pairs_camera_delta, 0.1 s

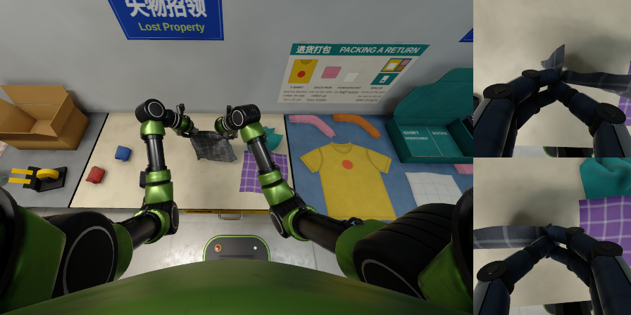R -39 -99 834, 1 17 99, 100 4 -2, 0, tips 0 -7 146, 12 5 147, -12 3 146. L -210 -107 837, 1 18 98, 100 4 -2, 0, tips 0 4 144, 12 -3 146, -12 -1 146. Base. Head 0 62. Camera 1754, 0 -47 -88

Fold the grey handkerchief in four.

R: thumb thumb_x=+0 thumb_y=+17 thumb_z=-9 index index_x=+0 index_y=-14 index_z=-7 middle middle_x=+0 middle_y=-11 middle_z=-5 | L: position x=+0 y=+0 z=+0 thumb thumb_x=+0 thumb_y=-13 thumb_z=-7 index index_x=+0 index_y=+12 index_z=-6 middle middle_x=+0 middle_y=+10 middle_z=-5 | base forward=+0 left=+0 turn_left=+0.0 | head pan=+0.2 tilt=+0.0
